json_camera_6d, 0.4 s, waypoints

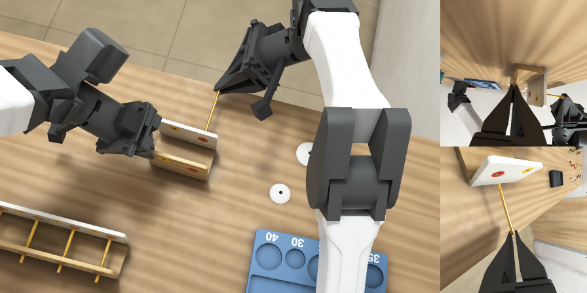R 2 -99 851, -76 17 63, -61 -49 -62, 7. L -116 11 794, 66 43 61, 30 -90 32, 5. Camera 1603, 6 -36 -93
{"right": {"position": [0.002, -0.099, 0.851], "rotation": [-0.206, 0.854, -0.477, -0.614, -0.493, -0.617], "gripper": 0.007}, "left": {"position": [-0.116, 0.011, 0.794], "rotation": [-0.690, 0.032, 0.723, 0.295, -0.900, 0.321], "gripper": 0.005}}

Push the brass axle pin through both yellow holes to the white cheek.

{"right": {"position": [-0.015, -0.102, 0.849], "rotation": [-0.205, 0.857, -0.472, -0.618, -0.488, -0.617], "gripper": 0.000}, "left": {"position": [-0.116, 0.011, 0.794], "rotation": [-0.689, 0.031, 0.724, 0.296, -0.900, 0.320], "gripper": 0.000}}
